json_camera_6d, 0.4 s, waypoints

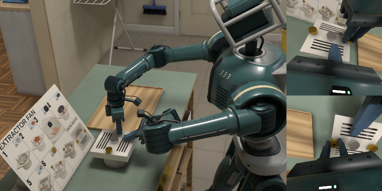R -97 134 1648, 6 84 54, 13 53 -84, 25. L -63 166 1599, -79 39 48, 22 -54 81, 0. Base. Camera 1091, -5 -85 -53
{"right": {"position": [-0.097, 0.134, 1.648], "rotation": [0.990, -0.115, 0.078, 0.128, 0.531, -0.838], "gripper": 0.025}, "left": {"position": [-0.063, 0.166, 1.599], "rotation": [-0.572, -0.744, -0.344, 0.223, -0.545, 0.808], "gripper": 0.000}, "base": [0.000, 0.000, 0.000]}

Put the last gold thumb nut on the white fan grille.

{"right": {"position": [-0.098, 0.136, 1.648], "rotation": [0.668, 0.373, -0.644, -0.742, 0.395, -0.541], "gripper": 0.000}, "left": {"position": [-0.061, 0.177, 1.604], "rotation": [-0.598, -0.733, -0.326, 0.223, -0.542, 0.810], "gripper": 0.000}, "base": [0.000, 0.000, 0.000]}
